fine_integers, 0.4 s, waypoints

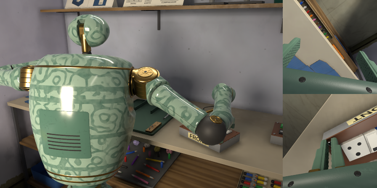R 201 -544 59, -1 0 -100, 83 56 -1, 7. L 437 351 126, -1 0 -100, -37 93 0, 110. Base. Camera -817 -398 595, 93 18 -31, 18 -98 -2
20124,-54418,5906,-14693,-27714,58,732,43736,35091,12568,5925,-30794,28,11000,0,0,0

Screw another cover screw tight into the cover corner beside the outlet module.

20155,-54411,5874,-13270,-28543,-15,2232,43741,35100,12565,5925,-30792,29,11000,1,6,-5
